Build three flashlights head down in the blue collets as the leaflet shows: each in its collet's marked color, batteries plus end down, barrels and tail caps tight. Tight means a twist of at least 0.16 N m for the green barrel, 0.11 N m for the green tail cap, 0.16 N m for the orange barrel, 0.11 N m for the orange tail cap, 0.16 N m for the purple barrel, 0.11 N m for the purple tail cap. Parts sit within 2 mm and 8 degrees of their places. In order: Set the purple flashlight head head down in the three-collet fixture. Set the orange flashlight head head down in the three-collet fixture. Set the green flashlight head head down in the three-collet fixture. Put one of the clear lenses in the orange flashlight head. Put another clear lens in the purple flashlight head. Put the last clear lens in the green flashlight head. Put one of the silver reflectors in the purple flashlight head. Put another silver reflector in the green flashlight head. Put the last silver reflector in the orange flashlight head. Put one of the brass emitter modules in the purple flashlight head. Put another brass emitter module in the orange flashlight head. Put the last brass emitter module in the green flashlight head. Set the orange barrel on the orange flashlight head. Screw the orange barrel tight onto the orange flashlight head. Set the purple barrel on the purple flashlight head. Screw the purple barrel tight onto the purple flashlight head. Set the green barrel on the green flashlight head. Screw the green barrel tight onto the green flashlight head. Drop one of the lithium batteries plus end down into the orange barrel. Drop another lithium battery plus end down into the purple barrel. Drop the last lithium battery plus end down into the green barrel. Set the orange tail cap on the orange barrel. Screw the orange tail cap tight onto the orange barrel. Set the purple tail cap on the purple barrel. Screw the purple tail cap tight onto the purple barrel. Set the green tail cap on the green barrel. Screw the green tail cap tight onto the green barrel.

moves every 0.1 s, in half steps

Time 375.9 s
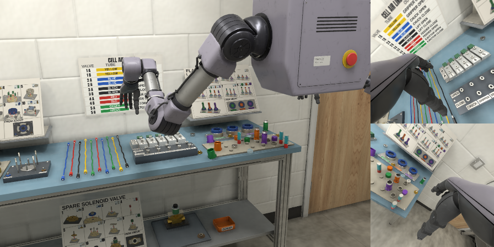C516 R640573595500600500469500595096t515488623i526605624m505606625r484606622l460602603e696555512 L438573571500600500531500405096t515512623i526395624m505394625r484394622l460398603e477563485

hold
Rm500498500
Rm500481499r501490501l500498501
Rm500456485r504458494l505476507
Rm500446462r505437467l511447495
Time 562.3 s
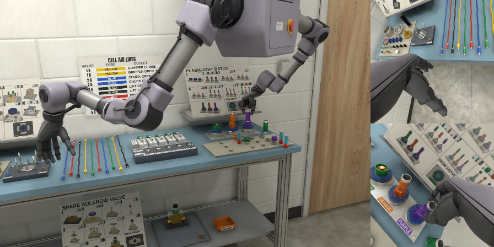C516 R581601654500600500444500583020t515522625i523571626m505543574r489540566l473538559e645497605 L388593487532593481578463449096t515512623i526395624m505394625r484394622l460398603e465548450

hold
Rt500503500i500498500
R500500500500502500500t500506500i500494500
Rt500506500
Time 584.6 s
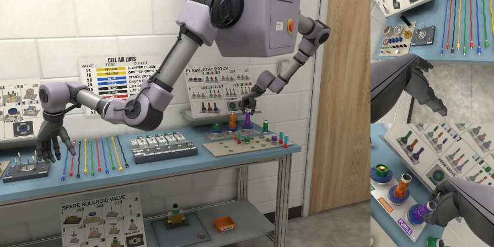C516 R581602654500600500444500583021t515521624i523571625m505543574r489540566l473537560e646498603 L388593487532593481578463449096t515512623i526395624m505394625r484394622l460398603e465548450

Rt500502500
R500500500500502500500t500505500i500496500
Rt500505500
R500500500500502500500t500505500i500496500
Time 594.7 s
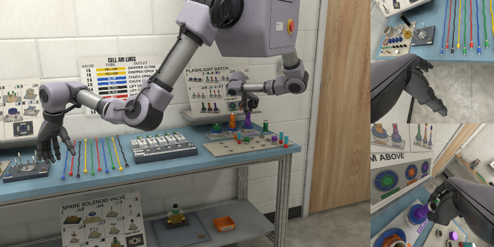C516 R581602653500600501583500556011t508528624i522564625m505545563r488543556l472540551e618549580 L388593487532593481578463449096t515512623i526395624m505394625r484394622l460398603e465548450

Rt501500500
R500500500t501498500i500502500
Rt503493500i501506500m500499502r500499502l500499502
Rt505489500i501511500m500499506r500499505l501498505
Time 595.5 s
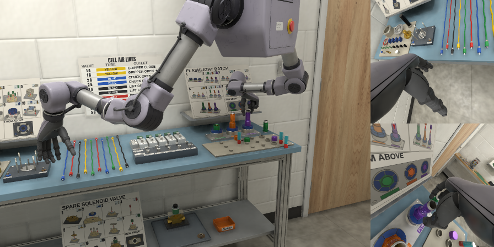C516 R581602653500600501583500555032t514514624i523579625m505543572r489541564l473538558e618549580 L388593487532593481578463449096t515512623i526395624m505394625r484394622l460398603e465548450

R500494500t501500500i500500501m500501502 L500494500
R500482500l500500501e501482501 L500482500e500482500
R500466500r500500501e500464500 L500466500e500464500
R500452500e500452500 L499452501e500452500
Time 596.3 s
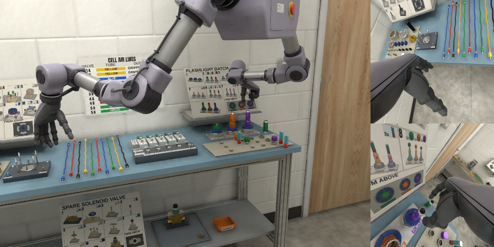C516 R581587653500600501583500555032t515514624i523579626m505544574r489540566l473538559e619536581 L388578487532593481578463449096t515512623i526395624m505394625r484394622l460398603e464535450

R500458500e499456501 L500458500e500456500
R500456500e499456501 L500458500e501456501
R500458500e497458500 L500460500e501458501
R500458500e499456501 L500458500e500456500
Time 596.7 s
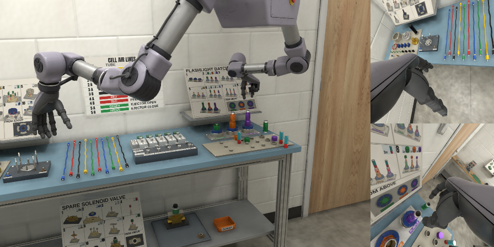C516 R581577653500600501583500555032t515514624i523579626m505544574r489540566l473538559e619527581 L388568487532593481578463449096t515512623i526395624m505394625r484394622l460398603e464526450

R500460500e497458500 L500460500e501456501
R500468500e493460496 L500468500e503458503
R500482500e494476497 L500482500e503474503
hold
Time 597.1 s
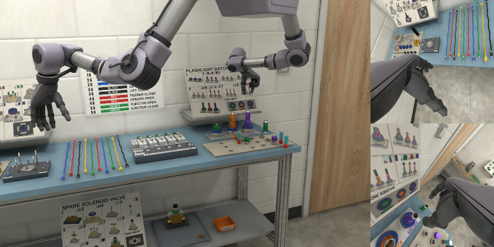C516 R581572653500600501583500555032t515514624i523579626m505544574r489540566l473538559e618519580 L388563487532593481578463449096t515512623i526395624m505394625r484394622l460398603e465518451

hold
hold
hold
R500484500i500499500
R503472500500498500500t500503500i500496500
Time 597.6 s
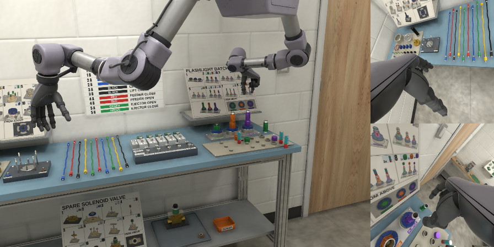C516 R581571653500600501583500555032t515514624i523579626m505544574r489540566l473538559e619519580 L388563487532593481578463449096t515512623i526395624m505394625r484394622l460398603e465518450

R514486503500486500500t500501500i500499500
R530518505497474500500
R539546504497466500500
R542560504500462500500
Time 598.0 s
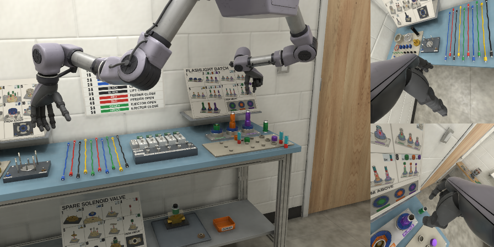C516 R586573654500600500574500567030t515515624i523577626m505544574r489540566l473538559e627514581 L388563487532593481578463449096t515512623i526395624m505394625r484394622l460398603e465518450

R545568504501460501500 L500500500
R545568504501460501500
R544568506501460501500
R542570504501462501500
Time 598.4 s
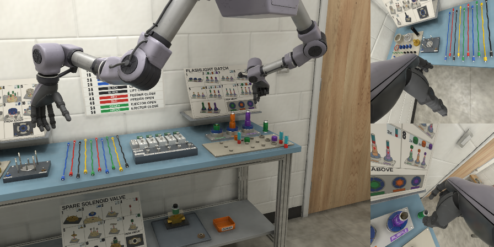C516 R595587655500600500552500585030t515515624i523577626m505544574r489540566l473538559e634510577 L388563487532593481578463449096t515512623i526395624m505394625r484394622l460398603e465518450

R545570504500462500500
R545570504500460500500
R544568506501460501500
R539566504501464501500
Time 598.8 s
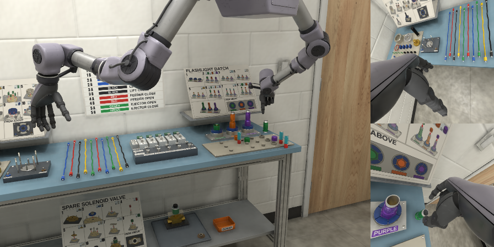C516 R604601656500600499527501596030t515515624i523577626m505544574r489540566l473538559e635510574 L388563487532593481578463449096t515512623i526395624m505394625r484394622l460398603e465518450

R527554502501474501500
R515540502501486501500
R506522500500494500500
R503508500500498500500
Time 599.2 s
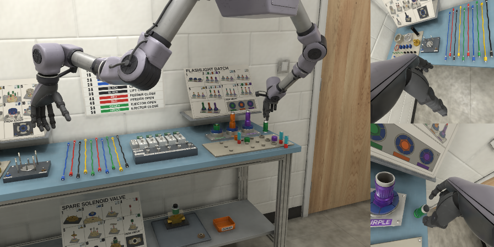C516 R608610656500600499514501599030t515515624i523577626m505544574r489540566l473538559e632513573 L388563487532593481578463449096t515512623i526395624m505394625r484394622l460398603e465518450

hold
hold
R501508501t500501500i500497500
R501518501t500505500i499494500
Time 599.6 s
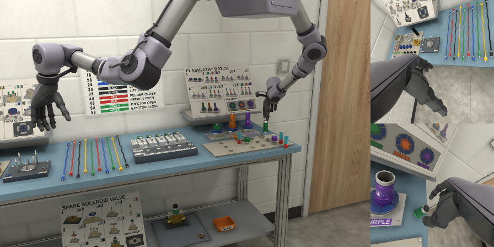C516 R608611657500600499514501599030t515515624i523577626m505544574r489540566l473538559e632514573 L388563487532593481578463449096t515512623i526395624m505394625r484394622l460398603e465518450

R499528501i499494500
R497532500t500504500i499493500
R500530500t500504500i499493500
R500524500t500504500i499493500
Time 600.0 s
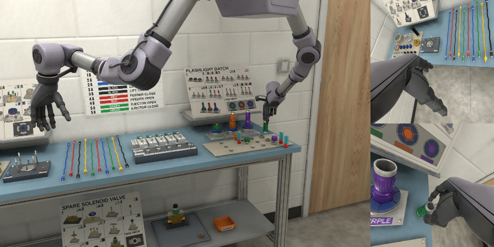C516 R608617657500600499514501599020t515521624i522568626m505544574r489540566l473538559e626518573 L388563487532593481578463449096t515512623i526395624m505394625r484394622l460398603e465518450

Rt500504500i499493500
Rt500505500i499493499
R500500500t500505500i499493499
Rt500502500i500496499
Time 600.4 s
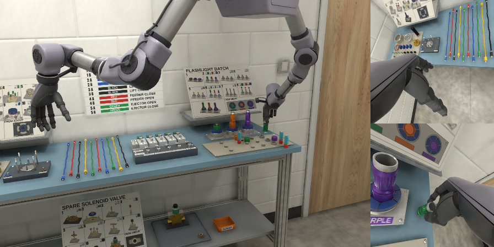C516 R608618657500600499514501599014t515524625i522562626m505544574r489540566l473538559e624519573 L388563487532593481578463449096t515512623i526395624m505394625r484394622l460398603e465518450

Rt501507498i500492497m500500499r500500498l500500499
R499498499t501511497i499488496m500500497r500500497l500500497
R495488491500496500500t501513497i499488496r500500497
R486476483501490499500t502513497i499488496m500500497r500500497l500500498
